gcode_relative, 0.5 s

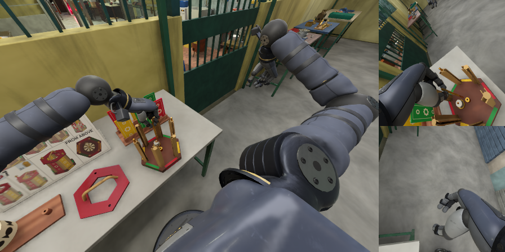R 318 -642 277, 26 16 -95, -41 -88 -26, 36, tips 15 21 124, 24 72 125, 6 72 125, -10 40 66, -21 39 60. L 458 -166 223, 0 -2 -100, 0 100 -2, 0, tips 15 -38 124, 17 -56 125, 6 -43 71, -10 -40 63, -21 -40 57. Base. Camera 109 -52 595, 49 -44 -75, -66 -75 0

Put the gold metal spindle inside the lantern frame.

T1 G91 G1 X0.0 Y0.0 Z0.0 A0.0 B0.0 C0.0 S36.6
T2 G91 G1 X-0.5 Y-0.1 Z-10.4
